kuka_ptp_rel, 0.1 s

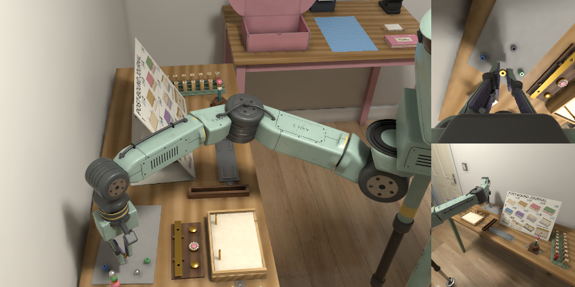R joints 8 102 -94 67 103 -91 99, 792 280 863, 0 0 -100, -64 -77 0, 12. Torso joints 599. Base. Camera 397 853 1760, 21 -73 -65, -96 -27 0

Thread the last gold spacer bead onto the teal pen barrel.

PTP_REL {A1 4.30, A2 0.94, A3 1.05, A4 4.38, A5 0.69, A6 -0.03, A7 -0.27}
GRIP(9.6)
